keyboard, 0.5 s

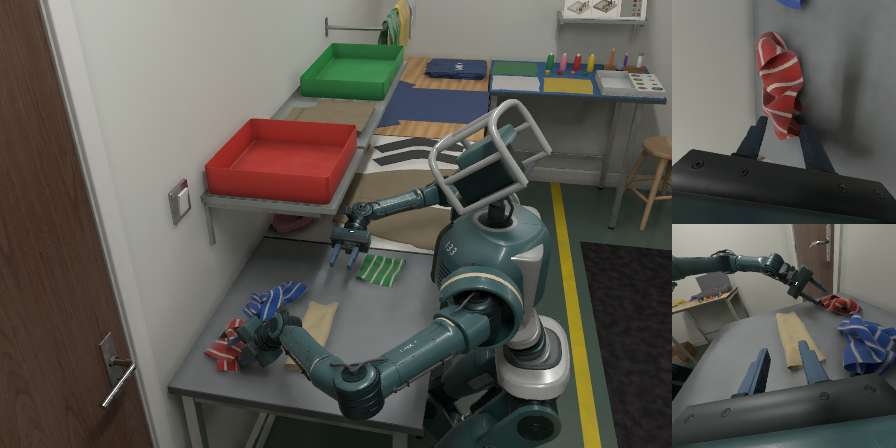R -10 986 1451, -31 23 -92, -95 1 32, 40. L -268 1049 1162, -63 67 38, 58 74 -35, 46. Base. Camera 1095, -1 51 86, 100 3 0

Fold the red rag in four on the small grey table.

L> a10 f2 w7 j1
